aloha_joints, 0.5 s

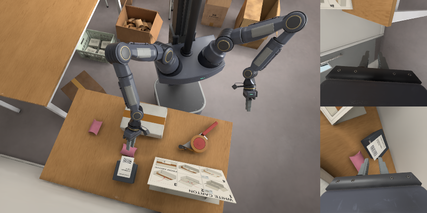R joints 48 32 23 106 48 -25 38, 532 -492 146, 63 -37 -68, 42 -58 70, 28. L joints 47 34 28 136 -5 -37 32, 460 263 124, 79 -10 -61, -55 33 -77, 26. Torso joints 505. Base. Camera 721 -352 1226, -34 7 -94, 22 98 -1
[0.825, 0.591, 0.482, 2.381, -0.080, -0.654, 0.565, 0.23, 0.843, 0.559, 0.396, 1.857, 0.830, -0.436, 0.668, 0.25, 0.505, 0.000, 0.000, 0.000]

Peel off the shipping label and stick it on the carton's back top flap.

[0.364, 0.682, 0.556, 2.362, 0.578, -0.814, 0.671, 0.00, 0.929, 0.657, 0.410, 1.775, 0.494, -0.335, 0.536, 0.25, 0.505, 0.000, 0.000, 0.000]
